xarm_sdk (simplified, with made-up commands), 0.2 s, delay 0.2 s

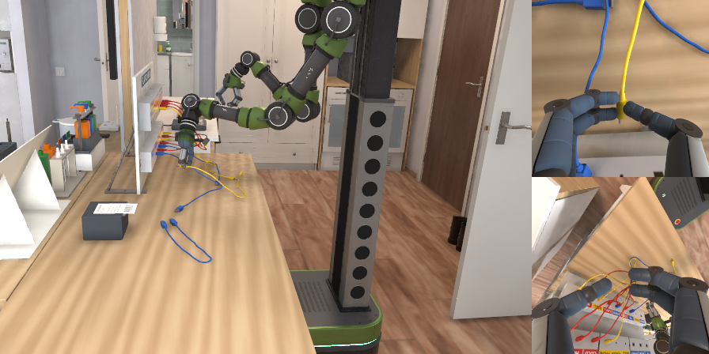R 423 -369 1034, 22 26 -94, -76 64 0, 20, tips 0 -19 130, 12 18 131, -12 18 131. L 597 70 874, 7 -4 -100, 22 98 -2, 5, tips 0 12 128, 12 -10 131, -12 -10 130. Base. Camera 528 1843 1429, -13 -94 -31, -99 12 5
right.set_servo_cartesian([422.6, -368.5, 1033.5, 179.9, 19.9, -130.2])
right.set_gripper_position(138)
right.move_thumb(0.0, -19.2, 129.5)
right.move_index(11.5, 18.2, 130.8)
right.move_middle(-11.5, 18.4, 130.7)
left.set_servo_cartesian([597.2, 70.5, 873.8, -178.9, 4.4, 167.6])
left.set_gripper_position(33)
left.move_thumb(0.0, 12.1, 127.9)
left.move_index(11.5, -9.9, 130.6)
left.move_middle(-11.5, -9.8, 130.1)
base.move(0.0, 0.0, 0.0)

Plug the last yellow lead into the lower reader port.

right.set_servo_cartesian([423.2, -368.9, 1033.0, 179.9, 19.9, -130.2])
right.move_thumb(0.0, -19.2, 129.6)
right.move_index(11.5, 18.3, 130.7)
right.move_middle(-11.5, 18.4, 131.0)
left.set_servo_cartesian([652.7, 59.3, 909.6, -180.4, 1.3, 180.7])
left.set_gripper_position(0)
left.move_thumb(0.0, 7.1, 125.9)
left.move_index(11.5, -3.9, 127.6)
left.move_middle(-11.5, -5.8, 128.1)
